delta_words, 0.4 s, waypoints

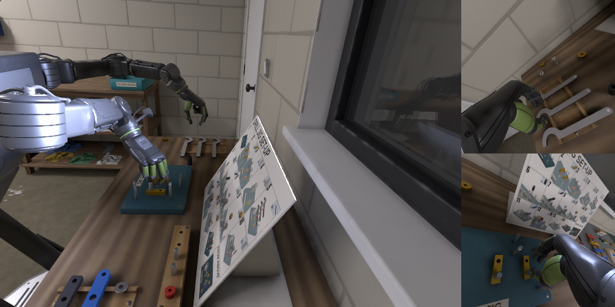R -206 404 647, 0 100 1, 89 1 -46, 15, tips 15 32 124, 24 63 125, 7 62 125, -10 41 66, -22 39 60. L -133 354 1056, 0 100 0, -100 0 -6, 26, tips 15 -26 124, 24 -67 126, 6 -68 126, -10 -40 66, -21 -39 60. Base. Camera 478, 2 43 90, 100 -6 0

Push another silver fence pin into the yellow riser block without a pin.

R right 1 up 12 near 12 tipnear 1 open 13t501491502i500502500m500503500r500500500l501500500 L right 1 down 1 open 1t500500500i500500500m501500500r500500499l501500500 B500500500
